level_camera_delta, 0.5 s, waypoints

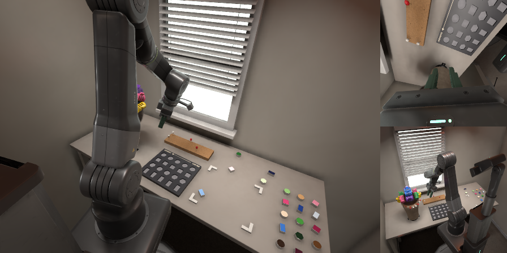R -104 466 712, -32 94 8, -8 6 -99, 28. Base. Camera 672, 4 56 83, 100 -6 0

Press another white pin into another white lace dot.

R526627612507539556500 B500500500
